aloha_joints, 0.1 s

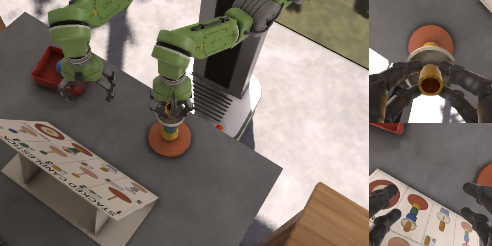R joints -7 21 62 30 121 147 7, 606 -132 201, 0 1 -100, -51 86 0, 82, tips 18 -49 147, 18 49 147, -18 49 146, -18 -49 146. L joints -16 1 75 39 66 -155 -155, 532 72 185, 0 0 -100, 54 -84 0, 18, tips 18 17 147, 18 -17 146, -18 -18 147, -18 17 146. Torso joints 724. Base. Camera 972 307 1073, -42 -18 -89, -49 87 5
[-0.273, 0.020, 1.307, 0.686, 1.152, -2.705, -2.712, 0.15, 0.018, 0.017, 0.147, 0.018, -0.017, 0.146, -0.018, -0.018, 0.147, -0.018, 0.017, 0.146, -0.122, 0.360, 1.086, 0.517, 2.114, 2.561, 0.126, 0.65, 0.018, -0.049, 0.147, 0.018, 0.049, 0.147, -0.018, 0.049, 0.146, -0.018, -0.049, 0.146, 0.724, 0.000, 0.000, 0.000]

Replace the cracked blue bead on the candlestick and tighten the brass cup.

[-0.274, -0.003, 1.399, 0.578, 1.069, -2.605, -2.333, 0.14, 0.018, 0.017, 0.147, 0.018, -0.017, 0.146, -0.018, -0.017, 0.146, -0.018, 0.017, 0.146, -0.122, 0.360, 1.086, 0.517, 2.114, 2.561, 0.126, 0.65, 0.018, -0.049, 0.147, 0.018, 0.049, 0.147, -0.018, 0.049, 0.146, -0.018, -0.049, 0.146, 0.724, 0.000, 0.000, 0.000]
